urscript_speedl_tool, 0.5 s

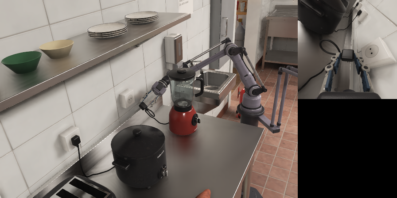R -82 735 1345, -67 42 -61, -72 -58 38, 40. Camera 1820, -4 47 88, 100 9 0

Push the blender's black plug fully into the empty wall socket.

speedl(in_tool([0.029, 0.042, 0.007, -0.51, -0.04, -0.88]), a=5)
rq_move(181)
